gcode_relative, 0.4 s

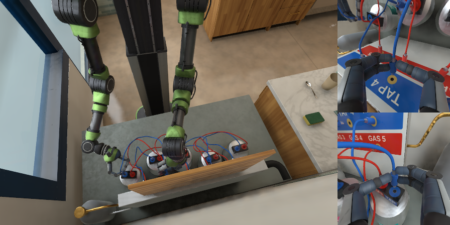R 591 -207 242, 88 45 -17, 46 -89 6, 6, tips 0 -12 126, 12 11 130, -12 13 130. L 625 16 329, 20 -48 -85, -3 87 -50, 7, tips 0 12 127, 12 -11 130, -12 -13 130. Base. Camera 790 38 1250, -46 4 -89, 14 99 -3

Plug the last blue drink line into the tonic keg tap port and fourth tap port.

T1 G91 G1 X0.6 Y0.3 Z-18.2 A-0.3 B0.0 C0.0 S0.0
T2 G91 G1 X19.7 Y1.6 Z-0.5 A0.0 B0.2 C0.0 S0.0
